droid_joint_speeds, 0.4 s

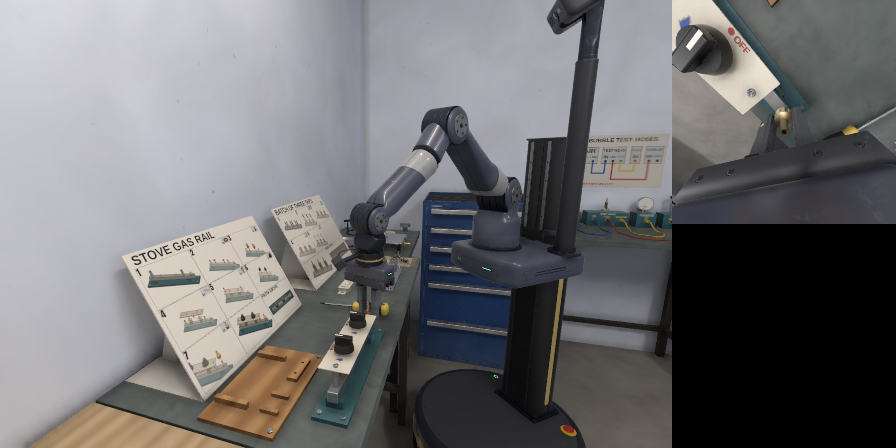R joints -16 61 61 0 57 169, 610 160 70, 0 0 -100, 46 -89 0, 25. Torso joints 546. Base. Camera 950 833 438, -35 -91 -20, -93 36 -2

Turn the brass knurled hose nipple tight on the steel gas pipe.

[0.01, -0.01, 0.02, 0.01, -0.03, 0.00, 0.64, 0.000, 0.000, 0.000, 0.000]
